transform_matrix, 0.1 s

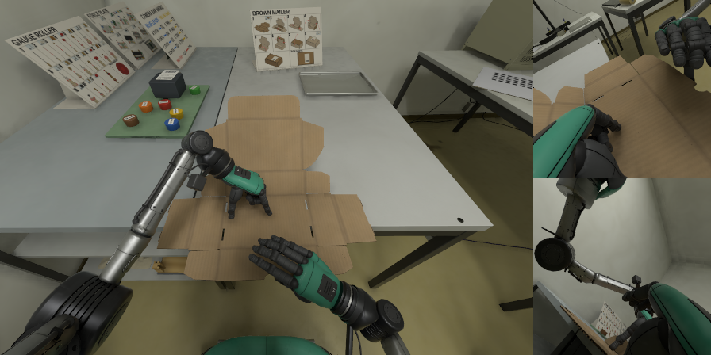R 321 -5 756, 47 79 -40, 9 41 91, 96, tips 16 -13 122, 21 105 124, 4 106 125, -13 107 121, -28 104 102. L 468 40 735, -21 -1 -98, -4 100 0, 59, tips 23 5 125, 14 -96 126, 6 -43 75, -10 -40 66, -21 -39 60. Base. Head 0 34. Camera 192 0 1187, 66 0 -75, 0 -100 0
right matrix: -0.876 0.094 0.473 0.321 0.468 0.406 0.785 -0.005 -0.119 0.909 -0.399 0.756; gripper: 0.096; thumb: 0.016 -0.013 0.122; index: 0.021 0.105 0.124; middle: 0.004 0.106 0.125; ring: -0.013 0.107 0.121; little: -0.028 0.104 0.102
left matrix: -0.977 -0.035 -0.212 0.468 -0.034 0.999 -0.011 0.040 0.212 -0.003 -0.977 0.735; gripper: 0.059; thumb: 0.023 0.005 0.125; index: 0.014 -0.096 0.126; middle: 0.006 -0.043 0.075; ring: -0.010 -0.040 0.066; little: -0.021 -0.039 0.060
base: 0.000 0.000 0.000
head: -0.002 0.601

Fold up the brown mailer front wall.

right matrix: -0.870 0.085 0.486 0.329 0.473 0.425 0.772 -0.003 -0.140 0.901 -0.410 0.787; thumb: 0.015 -0.012 0.123; middle: 0.004 0.106 0.126; ring: -0.013 0.107 0.122
left matrix: -0.976 -0.030 -0.218 0.468 -0.029 1.000 -0.007 0.042 0.218 0.000 -0.976 0.723; gripper: 0.045; thumb: 0.005 0.002 0.124; index: 0.014 -0.097 0.126
